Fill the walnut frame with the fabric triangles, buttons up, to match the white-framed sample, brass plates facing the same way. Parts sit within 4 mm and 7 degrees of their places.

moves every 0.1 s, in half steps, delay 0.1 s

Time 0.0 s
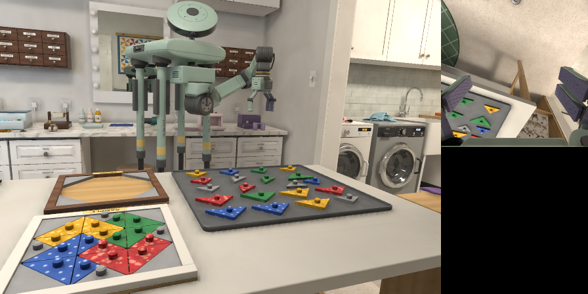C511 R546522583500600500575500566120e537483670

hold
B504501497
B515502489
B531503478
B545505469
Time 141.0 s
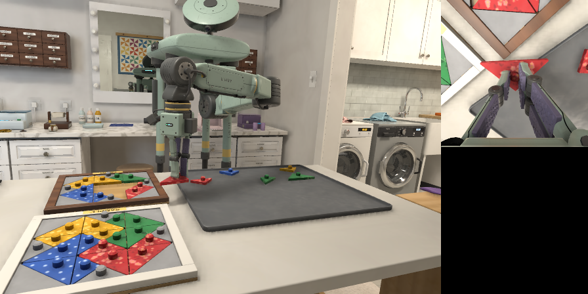C511 R473552434500600500530500595013e537501497

R456498502498460500500
R458498502498460500500
R458500502500458500500
R456500502500458502500
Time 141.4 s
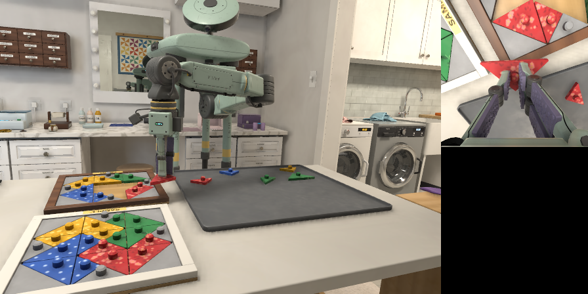C511 R464552435500600500502500600013e531500494

R456502504500460500500
R458502504500460500500
R456502502500460500500
R458502502500460500500
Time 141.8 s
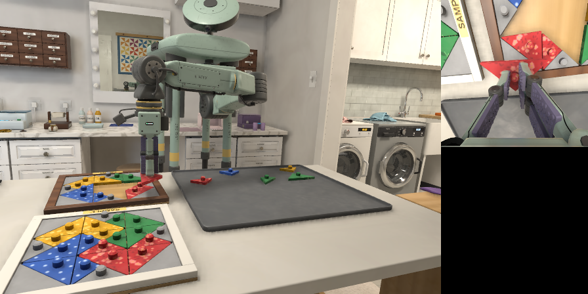C511 R455552435500600500472500596013e525499492

R456504504500460500500
R460506502498460500500
R458506502498460500500
R458508502500460502500
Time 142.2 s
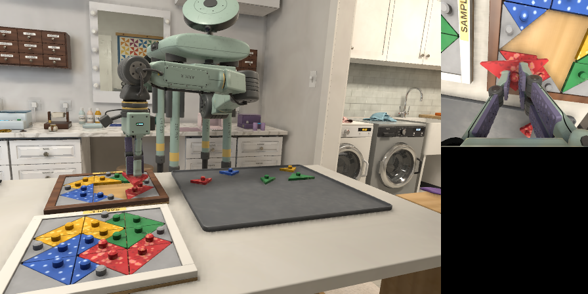C511 R446553436500600500446500584013e518498490

R458510504500460502500
R460514504500458500500
R464514503500460500500
R472516501500462500500
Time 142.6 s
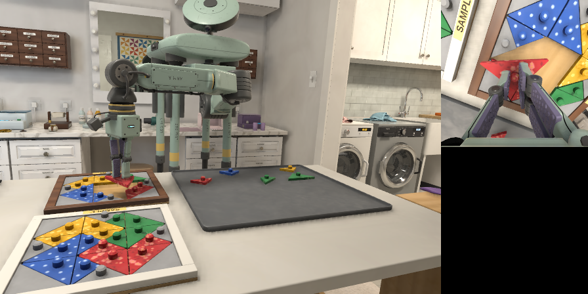C511 R437556436500600500422500562013e510498488

R482518500500466500500
R492514501500476500500
R496506500500488500500
hold
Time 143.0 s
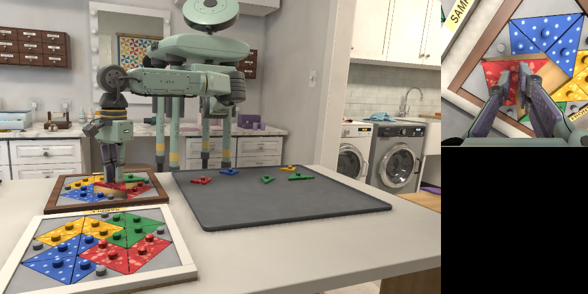C511 R434559436500600500411500545013e508499488

hold
hold
R500514500
R500526500
R502528500
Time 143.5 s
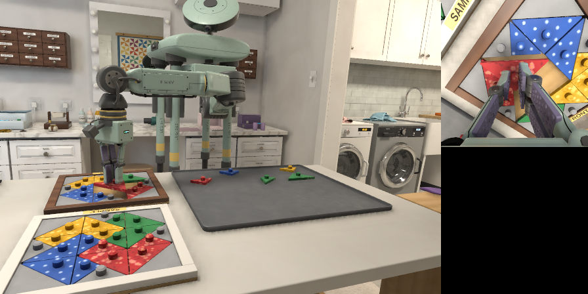C511 R433559436500600500410500544013e508499487

R502520500
R504514498
R504510496
R504506496
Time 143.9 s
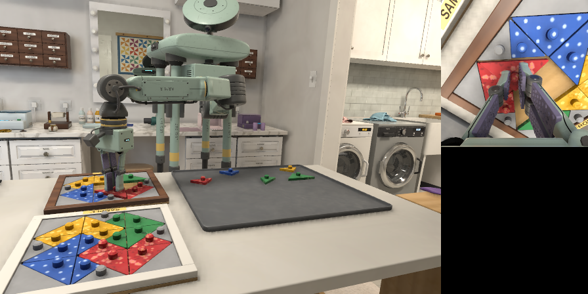C511 R434564436500600500410500544013e508502487

R502504498
hold
hold
hold
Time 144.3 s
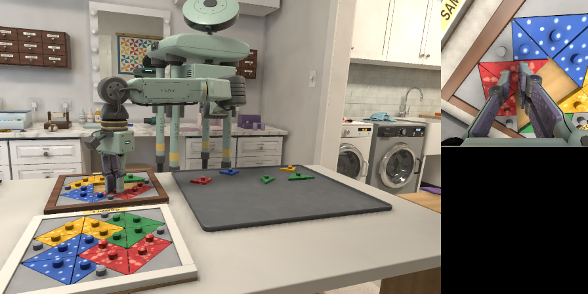C511 R434565436500600500410500544013e508502487

R500500500500500500513
hold
hold
hold
hold
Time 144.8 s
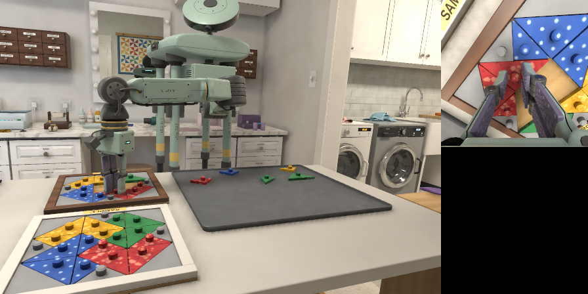C511 R434565436500600500410500544025e508502487

hold
R500494500
R500482500
R513470507
R536466517
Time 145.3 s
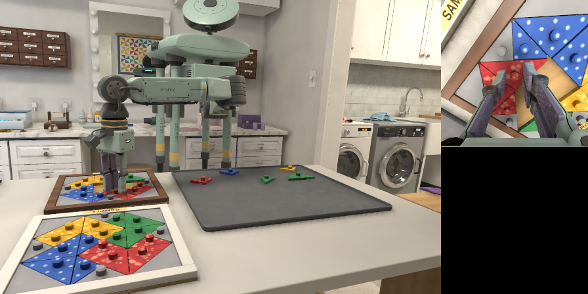C511 R434563436500600500410500544026e509501487

R565466526
R586474536
R598482541e602490537
R601488545
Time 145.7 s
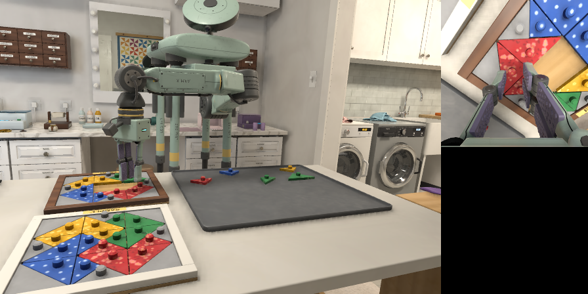C511 R446557441500600500410500544026e521497491

R601490545
R605490546
R605492544
R605494544
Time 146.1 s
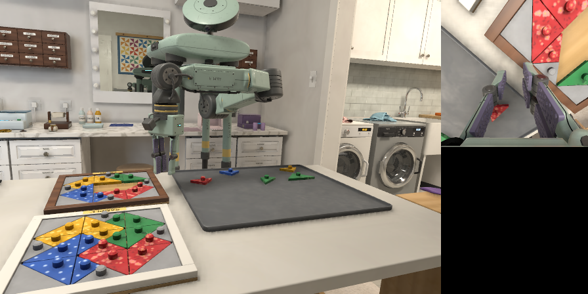C511 R469555451500600499410500544026e546495505

R605496546
R603498545
R603498545502502500500
R603498545
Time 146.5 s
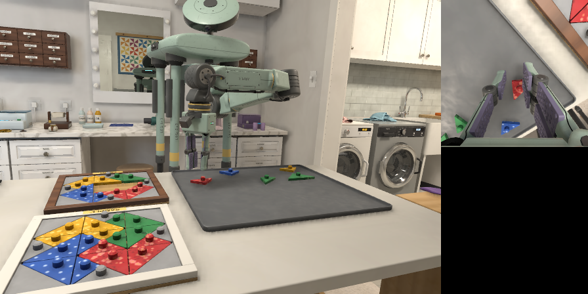C511 R488554460500600499410500544026e559494516

R601498545
R605500544
R605502544e551516590
R603502545e545520590
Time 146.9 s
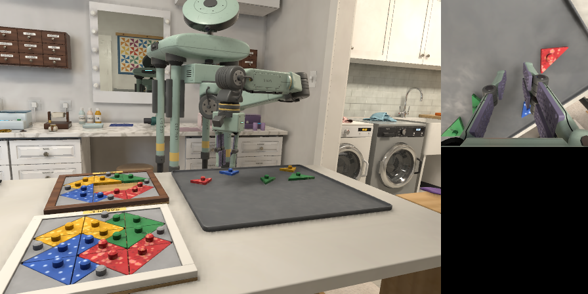C511 R510553469500600500411500545026e572495535

R603502545
R601502545
R603504545
R601506545
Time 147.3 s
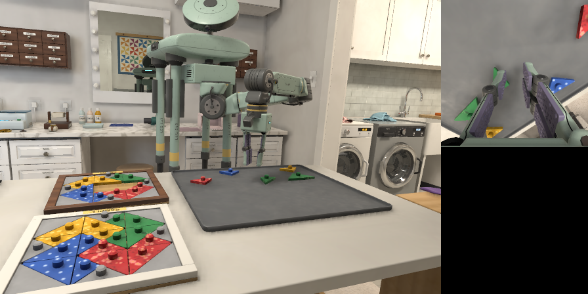C511 R531554478500600500411500545026e580499554

R602508543
R603510545
R598512543
R592514540
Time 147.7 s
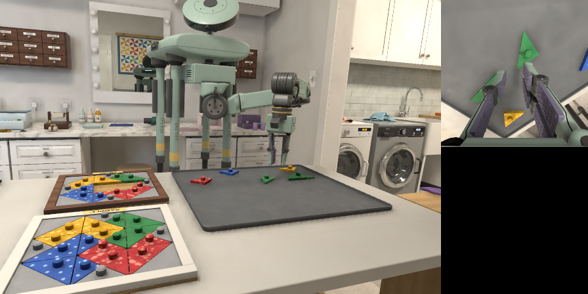C511 R552555488500600500411500545026e583502572

R577518533
R557522525500502498500
R534518515
R513510507
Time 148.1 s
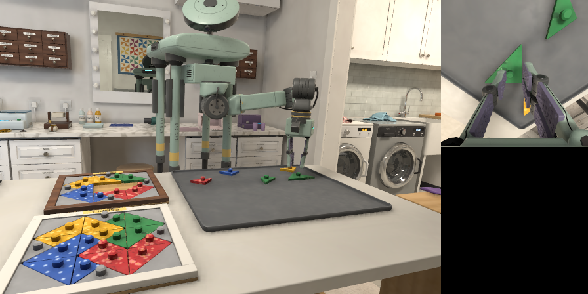C511 R568559495500600500411500545026e583506584

hold
R500500500
hold
R500508498
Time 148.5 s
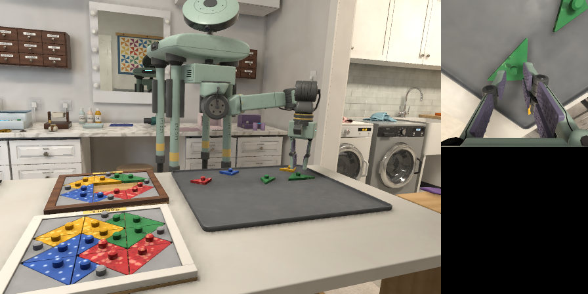C511 R570560496500600500411500545026e583507585

R500522498
R500528498
R500522500
R500512500
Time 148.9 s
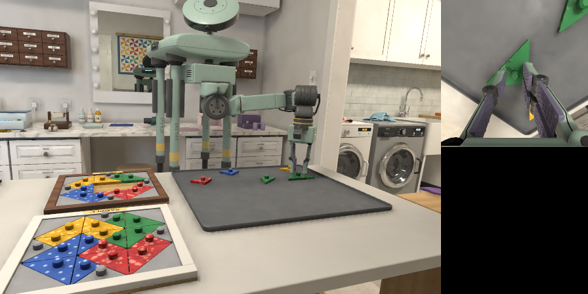C511 R570564495500600500411500545026e584508585

hold
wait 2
R500500500500500500474
hold
hold
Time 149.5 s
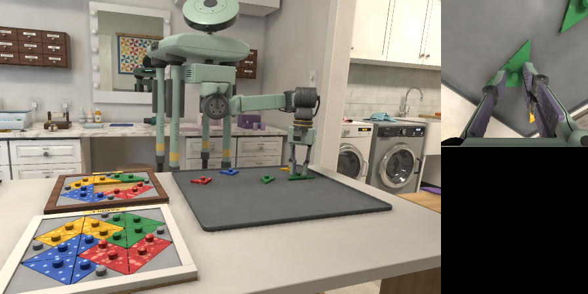C511 R570565495500600500411500545025e584509585

hold
hold
hold
hold
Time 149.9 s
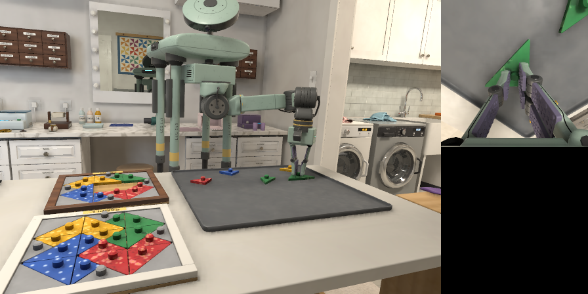C511 R570565495500600500411500545013e584509585

hold
R500490500
R500474500
R488462497500496500500
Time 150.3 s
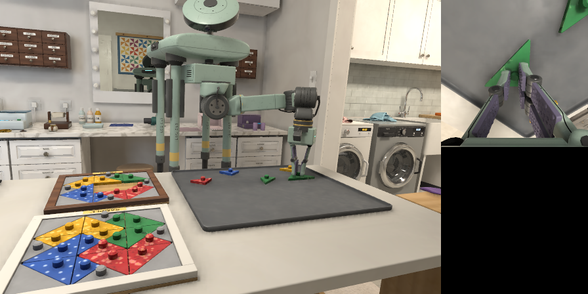C511 R570564495500600500411500545013e584508585

R463460489500488502500
R434466482500484500500
R409474474500482500500e499480450
R395480472500482500500
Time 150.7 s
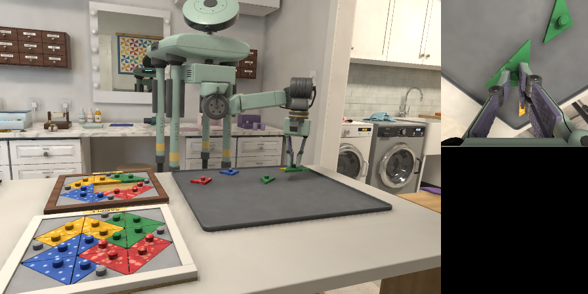C511 R563557493500600500408500539013e583504581

R389484470500482502500
R391488470500482502500
R391492470500482502500
R391494468500482500500
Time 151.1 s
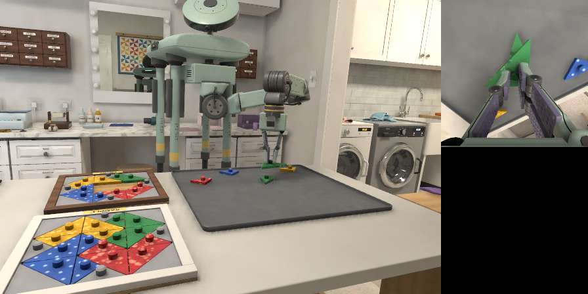C511 R541554487500600500404500527013e582499568

R389494470500482500500
R393494472500482502500
R391496470498480502500
R393498468498480500500
